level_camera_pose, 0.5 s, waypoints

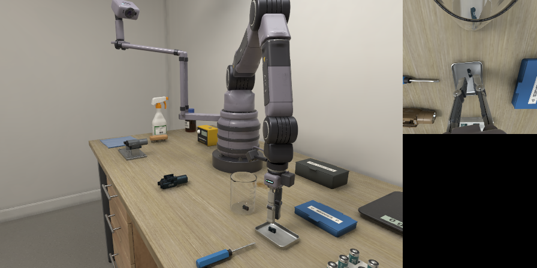R 166 323 535, 0 100 0, 71 0 70, 12. Camera 371, 0 24 97, 100 0 0
R542581384500600500571500570012

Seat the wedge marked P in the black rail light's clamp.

R541587384500600500571500570012
